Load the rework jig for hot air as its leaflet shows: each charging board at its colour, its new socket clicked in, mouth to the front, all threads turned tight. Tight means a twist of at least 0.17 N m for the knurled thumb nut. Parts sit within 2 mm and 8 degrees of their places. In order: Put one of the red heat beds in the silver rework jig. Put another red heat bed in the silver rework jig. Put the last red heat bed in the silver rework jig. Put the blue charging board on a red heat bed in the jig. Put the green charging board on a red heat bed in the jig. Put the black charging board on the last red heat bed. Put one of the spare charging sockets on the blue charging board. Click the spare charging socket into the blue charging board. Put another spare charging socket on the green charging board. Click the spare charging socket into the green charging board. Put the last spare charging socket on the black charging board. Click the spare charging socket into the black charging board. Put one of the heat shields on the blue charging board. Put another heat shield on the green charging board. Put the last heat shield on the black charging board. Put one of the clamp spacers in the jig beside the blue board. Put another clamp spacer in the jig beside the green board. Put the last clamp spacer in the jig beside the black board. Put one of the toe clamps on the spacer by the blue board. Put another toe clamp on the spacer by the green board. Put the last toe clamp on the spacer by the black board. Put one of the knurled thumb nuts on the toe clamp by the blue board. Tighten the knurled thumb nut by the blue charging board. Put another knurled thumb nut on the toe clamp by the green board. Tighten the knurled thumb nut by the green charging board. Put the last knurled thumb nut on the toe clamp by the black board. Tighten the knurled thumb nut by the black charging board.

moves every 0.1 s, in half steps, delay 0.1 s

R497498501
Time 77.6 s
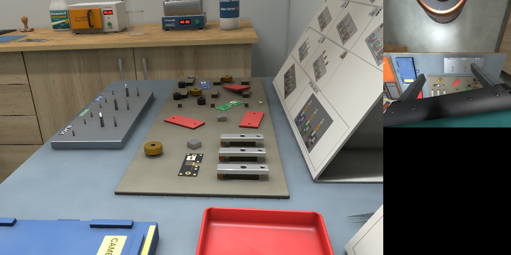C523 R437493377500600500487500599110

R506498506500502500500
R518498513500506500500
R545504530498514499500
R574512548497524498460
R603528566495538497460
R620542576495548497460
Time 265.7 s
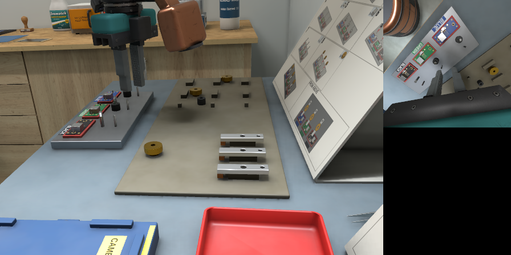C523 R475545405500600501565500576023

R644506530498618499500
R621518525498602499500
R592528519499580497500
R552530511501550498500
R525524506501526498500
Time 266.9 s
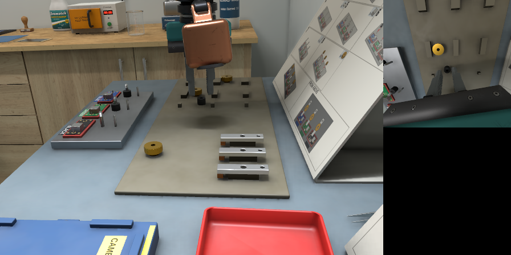C523 R503551411500600500600500505023

R497502501
R497506501
R498516499
R498520499
R498522499
R497516501
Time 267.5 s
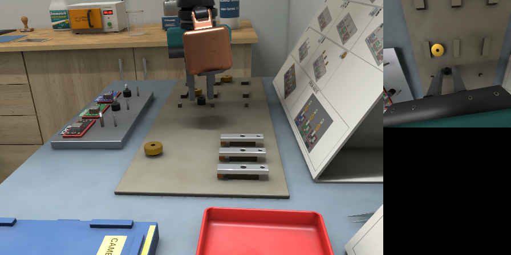C523 R503554411500600500600500505023

hold
hold
hold
R500498500500500500497
hold
hold
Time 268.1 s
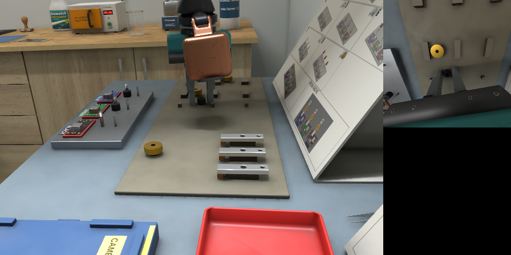C523 R503556411500600500600500505020

R498496499500500500496
hold
R498496499500500500497
hold
R498498499500500500497
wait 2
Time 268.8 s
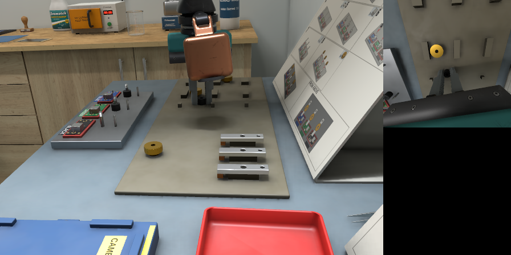C523 R503556411500600500600500505016

R497488498500498500496
R490474494500492500500
R471450482500478500500
R448434466500460500500
R418434447500436500500
R395446431500418500500
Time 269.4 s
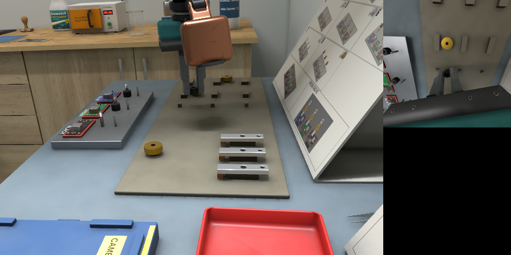C523 R498548408500600500598500520015

R380468419500408500500
R375484416500404500500
R377494417500404500500
R385498424500408500500
R404504439498424499500
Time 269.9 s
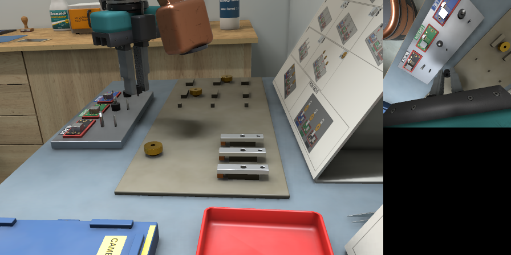C523 R474543391500600501564500577015

R429512454498444499500
R457518474499468502500
R480518487499484502500
hold
hold
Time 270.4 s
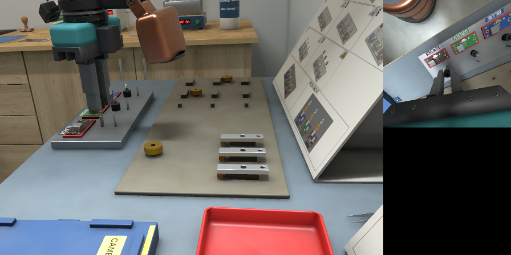C523 R462546383500600500536500593015

hold
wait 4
R497502501
R497508501
R497516501
R497524501
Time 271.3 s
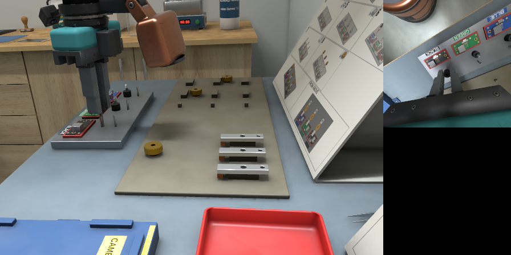C523 R462547383500600500536500593015

R498528499
R498530499
R498524499
R497516501
R497506501
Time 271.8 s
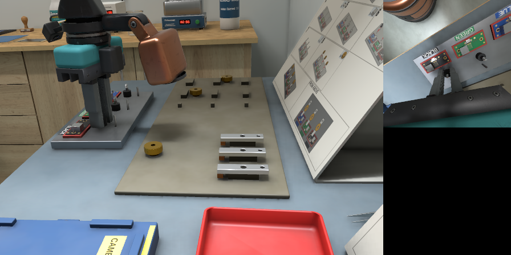C523 R462553383500600500536500593015

hold
hold
R499500502500500500510
R499500502500500500505
hold
hold
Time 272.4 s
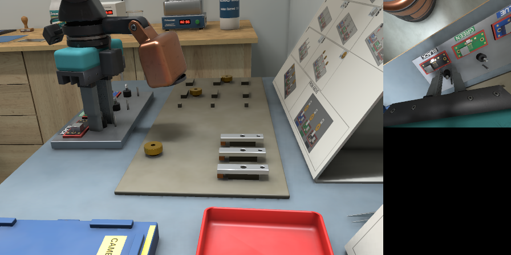C523 R462554383500600500536500593020

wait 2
R498488499
R498476499
R498458499
R501446498500502500500
R519452493500514500500
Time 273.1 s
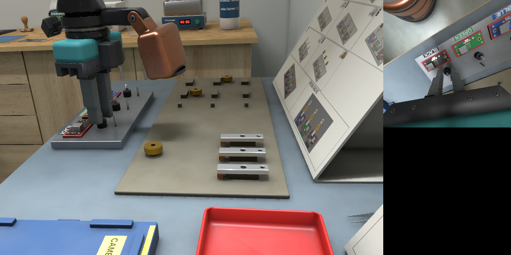C523 R462550383500600500536500593020

R540466485500528500540
R573484472500552500540
R600492463500570500533
R622498455500586500500
R631498451500594500500
